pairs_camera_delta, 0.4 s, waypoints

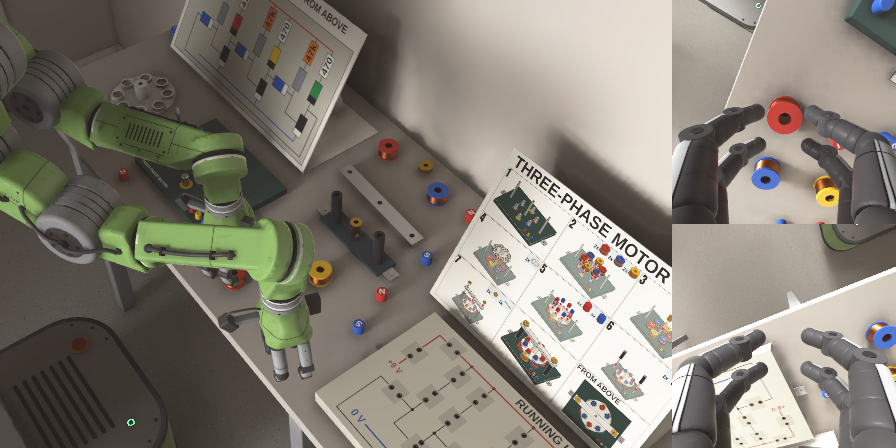R -74 199 1305, -1 65 76, -30 -72 62, 32, tips 18 -24 146, 18 24 146, -18 24 146, -18 -25 146. L -176 68 1496, 0 66 75, 44 -68 59, 36, tips 18 26 147, 18 -26 146, -18 -26 146, -18 26 146. Base. Camera 2005, 0 -66 -75

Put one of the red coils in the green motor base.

R: position x=+0 y=+0 z=+0 grip=+1 thumb thumb_x=+0 thumb_y=+0 thumb_z=+0 index index_x=+0 index_y=+0 index_z=+0 middle middle_x=+0 middle_y=-1 middle_z=+0 ring ring_x=+0 ring_y=+0 ring_z=+0 | L: position x=-1 y=+17 z=+21 rotation rx=-0.1 ry=+0.0 rz=+0.0 grip=+1 thumb thumb_x=+0 thumb_y=-1 thumb_z=-1 index index_x=+0 index_y=+0 index_z=+0 middle middle_x=+0 middle_y=+0 middle_z=+0 ring ring_x=+0 ring_y=+0 ring_z=+0 | base forward=+0 left=+0 turn_left=+0.0
